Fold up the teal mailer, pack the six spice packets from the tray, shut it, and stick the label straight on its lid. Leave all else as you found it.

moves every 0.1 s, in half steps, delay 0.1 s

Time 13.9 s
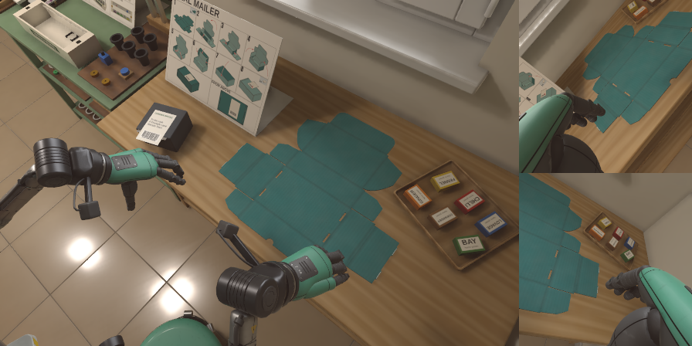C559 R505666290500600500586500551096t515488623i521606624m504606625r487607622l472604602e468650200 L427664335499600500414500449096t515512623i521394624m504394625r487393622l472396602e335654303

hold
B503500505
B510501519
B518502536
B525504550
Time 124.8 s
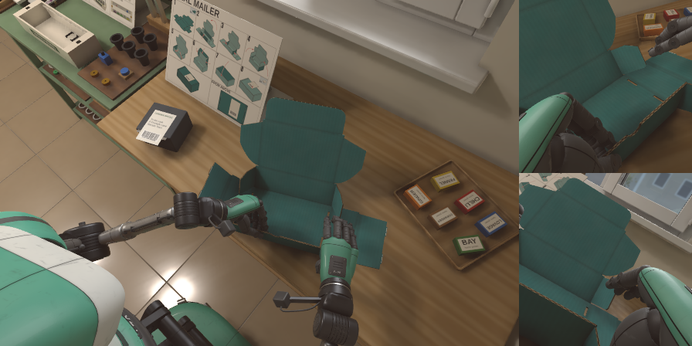C559 R520701316498585552525450583096t515488623i521606624m504606625r487607622l472604602e483701198 L481706328534590472436500423000t517467624i521453625m505457622r488456620l472451609e373700322

R536498505
R535500511
R531500518
R528500524
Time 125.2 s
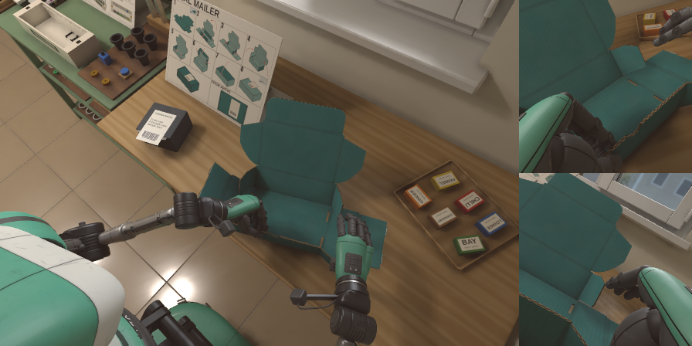C559 R527701317498585552525450583096t516488623i521606624m504606625r487607622l472604602e488699200 L481706328534590472436500423000t517467624i521453625m505457622r488456620l472451609e373700322

R524498528
R520498531t499501500
R515500533
R509500533
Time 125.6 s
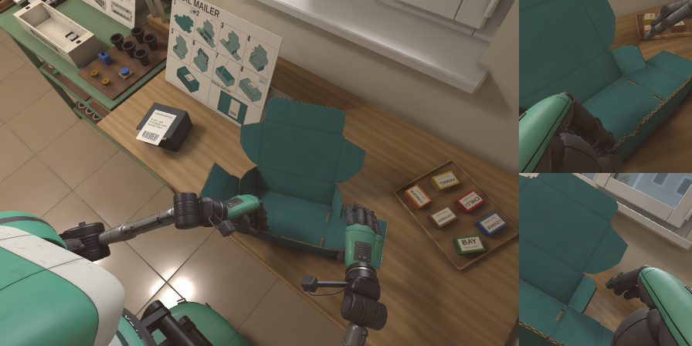C559 R532701323498586552525450583096t516487623i521606624m504606625r487607622l472604602e492698206 L481706328534590472436500423000t517467624i521453625m505457622r488456620l472451609e373700322

R504500522
hold
Rt499501500
Rt500502500
hold
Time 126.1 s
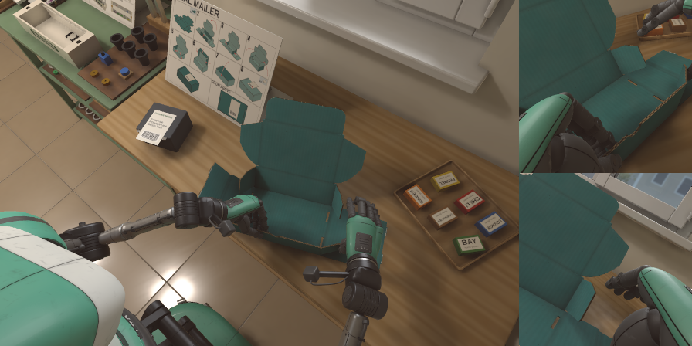C559 R533701327498585552525450583096t515488622i521606624m504606625r487607622l472604602e494698211 L481706328534590472436500423000t517467624i521453625m505457622r488456620l472451609e373700322

Rt500502500
Rt501503501
hold
hold
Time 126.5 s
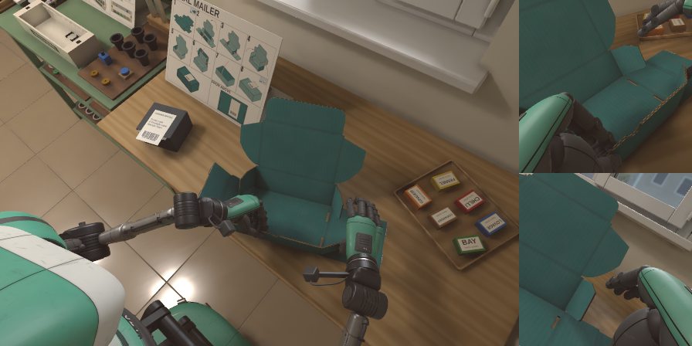C559 R533701327498585552525450583096t515490622i521606624m504606625r487607622l472604602e494698211 L481706328534590472436500423000t517467624i521453625m505457622r488456620l472451609e373700322

hold
hold
hold
hold
hold
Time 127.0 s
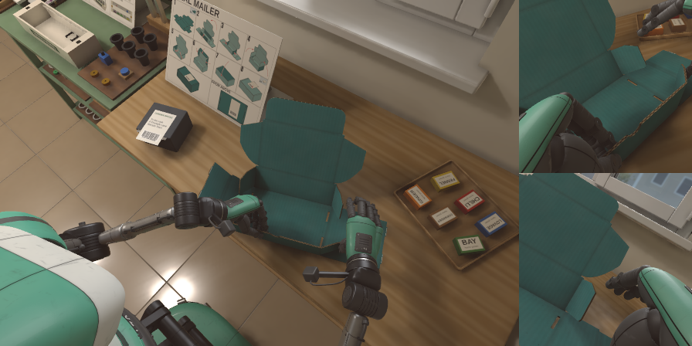C559 R533701327498585552525450583096t515491623i521606624m504606625r487607622l472604602e494698211 L481706328534590472436500423000t517467624i521453625m505457622r488456620l472451609e373700322

hold
hold
hold
hold
hold
hold
hold
hold
Li497521489
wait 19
R497498512500504500500
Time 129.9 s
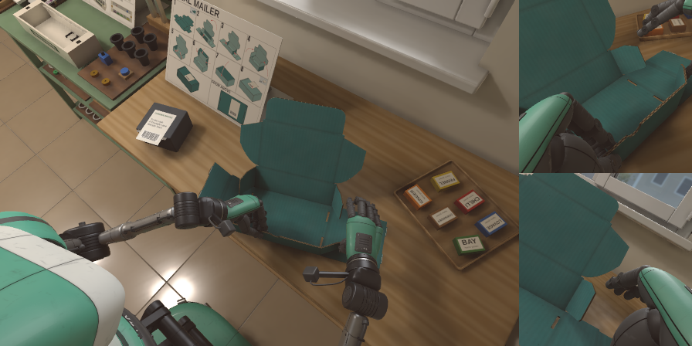C559 R533701327498585552525450583096t516492623i521606624m504606625r487607622l472604602e494698211 L481706328534590472436500423000t517467624i521453625m505457622r488456620l472451609e373700322

R492496525500506500500
R486496533
R482498533
R476498532e484508529
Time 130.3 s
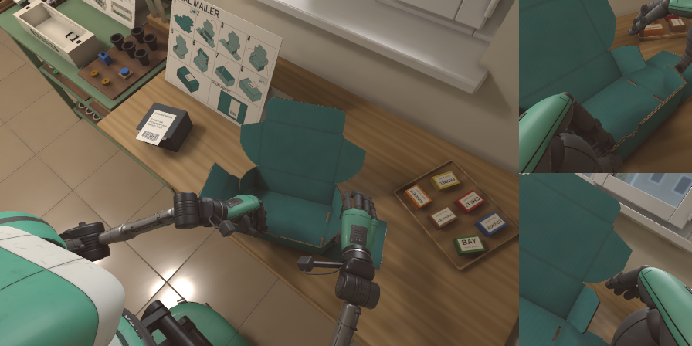C559 R531700332499585552528450582096t515492623i521606624m504606625r487607622l472604602e493699215 L481706328534590472436500423000t517467624i521453625m505457622r488456620l472451609e373700322

R472498526
R467500520t501500500
R465500517
R467500509
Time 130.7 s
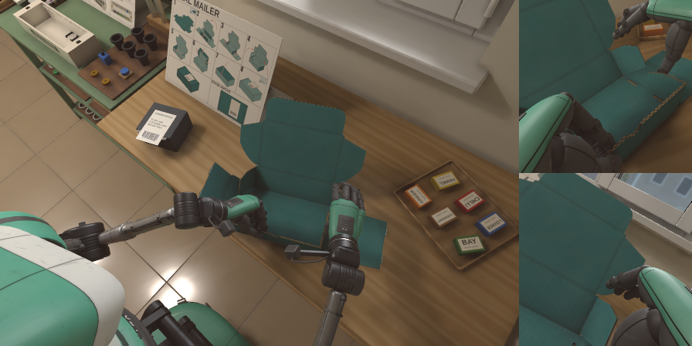C559 R525700338499585552527450582096t515492623i521606624m504606625r487607622l472604602e489701220 L481706328534590472436500423000t516467624i521453625m505457622r488456620l472451609e373700322

R470500504
R474500500
R480500498t502500500
hold
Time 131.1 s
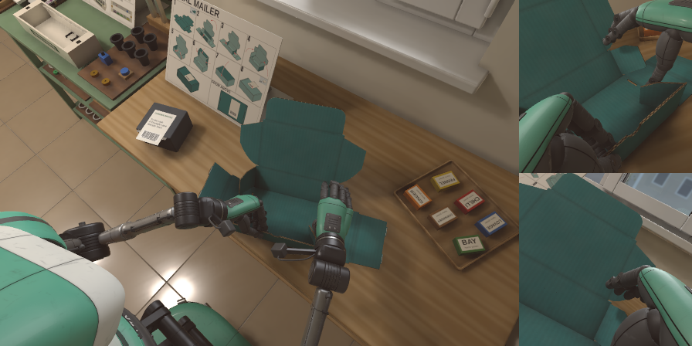C559 R519700338499585552527450582096t515492623i521606624m504606625r487607622l472604602e486702220 L481706328534590472436500423000t516467624i521453625m505457622r488456620l472451609e373700322

R500500500
R518500503
R536500501
R546500493
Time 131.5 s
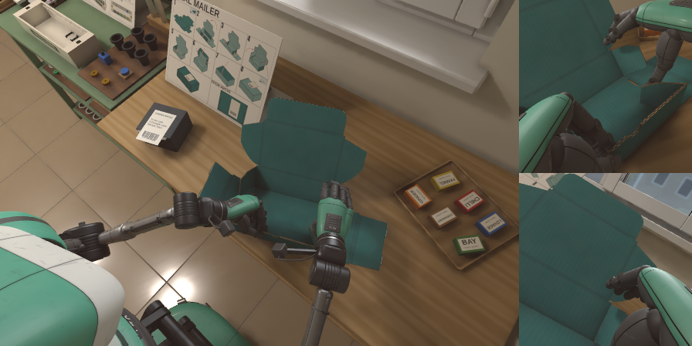C559 R521700338499585552527450582096t517492623i521606624m504606625r487607622l472604602e486702220 L481706328534590472436500423000t516467624i521453625m505457622r488456620l472451609e373700321

R545498485
R540500475t499497500
R534494469t498496500
R520460474500496498500
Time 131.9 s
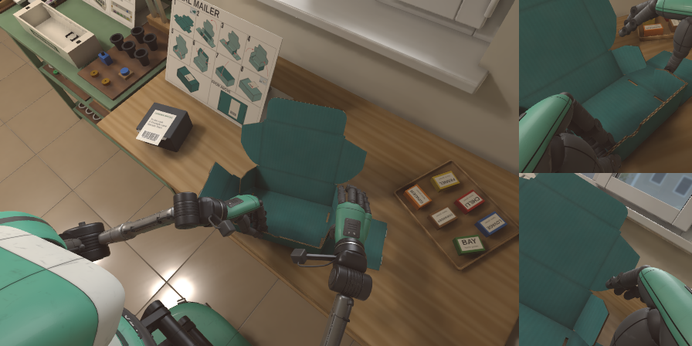C559 R530700334499585552527450582096t516490623i521606624m504606625r487607622l472604602e491700218 L481706328534590472436500423000t516467624i521453625m505457622r488456620l472451609e373700322

R509426487501488490500
R500438500504468472500e546472501
R493470511507446455500e552466498
R489492517508432445500e552464504
